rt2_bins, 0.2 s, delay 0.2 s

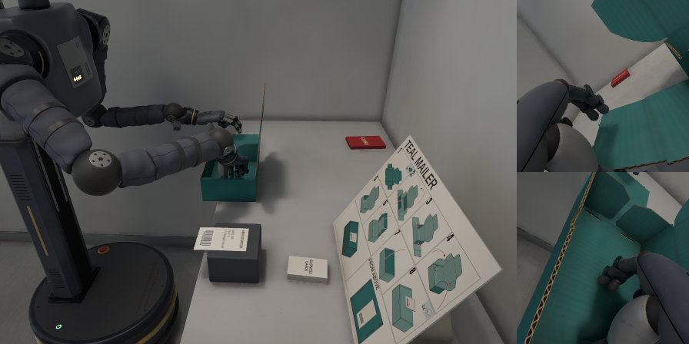R 528 -48 767, 1 1 -100, 18 98 1, 70, tips 15 4 124, 23 90 125, 6 89 125, -10 40 66, -21 39 59. L 497 247 792, 63 2 -78, -78 -2 -63, 66, tips 15 -5 124, 24 -87 125, 6 -87 125, -10 -40 66, -21 -39 60. Base. Camera 663 -1011 1380, -4 86 -51, 100 4 -1

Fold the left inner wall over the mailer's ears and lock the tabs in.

0 128 128 128 128 128 128 78 128 128 128 128 128 128 128 128 128 128 128 128 128 128 128 130 107 154 127 133 133 84 128 128 128 128 128 128 128 128 128 128 128 128 128 128 128 128 128 128
